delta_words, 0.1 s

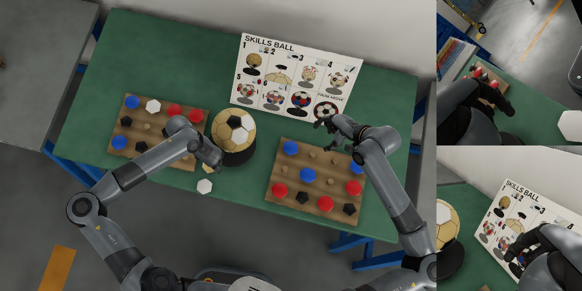R 331 1282 472, -41 91 -10, -24 0 97, 40, tips 17 7 124, 27 85 125, 6 44 75, -13 40 67. L -29 1413 428, 4 99 15, -85 -5 53, 41, tips 17 -7 124, 27 -85 125, 6 -44 75, -13 -40 67. Base. Camera 2334, 0 95 33, 100 0 0

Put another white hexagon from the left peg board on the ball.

R right 0 open 1t500500500i500500500m500500500r500500500 L right 1 down 41 tipnear 1 ccw 4 close 1t500500500i500500500m500500500r500500500 B500500500
